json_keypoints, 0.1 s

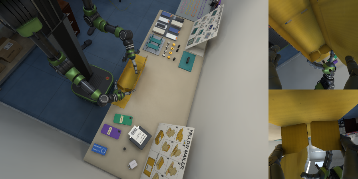R 517 -118 906, 1 90 -44, -100 2 1, 126, tips 0 -88 138, 12 72 146, -12 74 145. L 505 10 995, 16 -38 -91, 78 -51 35, 126, tips 0 91 134, 12 -90 136, -12 -90 135. Base. Camera 680 -490 1887, -7 36 -93, 92 39 8
{"right": {"points": [516.2, -225.7, 958.9, 590.3, -119.1, 905.3, 444.2, -116.8, 907.0], "thumb": [0.0, -87.6, 137.9], "index": [11.5, 72.2, 146.2], "middle": [-11.5, 74.3, 145.3]}, "left": {"points": [485.8, 56.2, 1104.4, 562.1, -27.4, 1021.1, 447.7, 47.4, 969.4], "thumb": [0.0, 91.5, 134.2], "index": [11.5, -90.3, 136.3], "middle": [-11.5, -90.3, 135.4]}, "base": [0.0, 0.0, 0.000]}

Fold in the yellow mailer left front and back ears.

{"right": {"points": [515.8, -225.4, 957.4, 589.8, -118.7, 903.7, 443.7, -116.7, 905.2], "thumb": [0.0, -76.4, 143.2], "index": [11.5, 62.7, 149.1], "middle": [-11.5, 66.3, 148.4]}, "left": {"points": [521.9, 54.4, 1098.6, 598.3, -29.5, 1015.7, 484.7, 46.0, 963.4], "index": [11.5, -90.3, 136.2], "middle": [-11.5, -90.9, 135.0]}, "base": [0.0, -0.1, 0.000]}
